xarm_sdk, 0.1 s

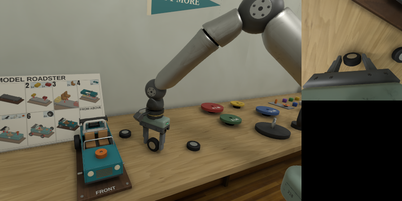R 549 -199 874, 0 -2 -100, 87 -50 1, 64. Base. Camera 504 402 1250, 10 -95 -31, -99 -11 3
arm.set_servo_cartesian([548.7, -198.7, 874.3, 179.5, 0.9, 59.9])
arm.set_gripper_position(494)
base.move(0.0, 0.0, 0.0)

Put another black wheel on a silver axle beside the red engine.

arm.set_servo_cartesian([548.2, -198.3, 874.4, 179.9, 0.1, 60.0])
arm.set_gripper_position(185)
base.move(-0.1, -0.1, 0.0)
